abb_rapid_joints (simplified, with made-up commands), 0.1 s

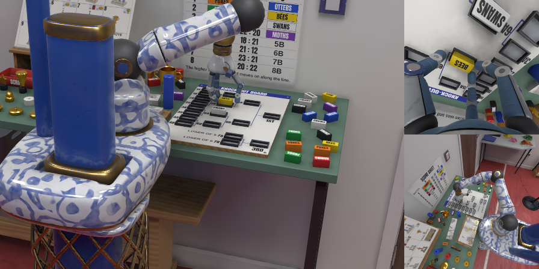R joints -115 -69 -108 101 -71 68 -60, 518 -151 40, 3 1 -100, 1 100 1, 44, tips 0 -60 147, 13 8 147, -13 8 146. Torso joints 582. Base. Camera -1269 -551 764, 88 22 -43, 26 -96 4
MoveAbsJ [-115.2,-68.7,-108.0,100.8,-71.3,67.8,-60.1], v10, fine, tool0;
g_MoveTo 44.2;
Set_thumb [0.0,-59.7,146.6];
Set_index [13.2,8.0,147.1];
Set_middle [-12.9,8.0,146.3];
Set_torso [582.2];
Set_base [0.0,0.0,0.0];

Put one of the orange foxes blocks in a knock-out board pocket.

MoveAbsJ [-113.1,-66.8,-106.0,101.5,-69.3,69.3,-61.5], v100, fine, tool0;
g_MoveTo 44.4;
Set_thumb [0.0,-59.8,146.6];
Set_index [13.1,7.8,147.1];
Set_middle [-13.2,8.4,146.2];
Set_base [0.1,0.1,0.0];
